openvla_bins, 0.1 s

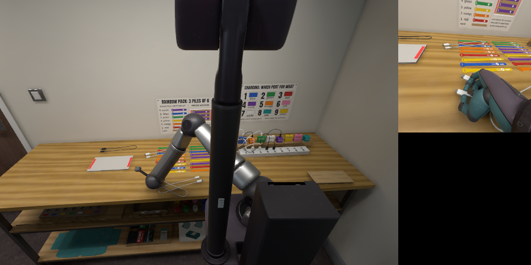R -286 301 1089, -47 65 60, 35 -49 80, 1, tips 18 35 106, 19 59 108, 7 44 69, -10 40 61, -21 40 55. Base. Camera 823, 0 -85 -52

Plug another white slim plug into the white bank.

128 125 126 128 128 128 0 128 128 128 128 128 128 128 128 128 128 128 128 128 128 128 128 128 128
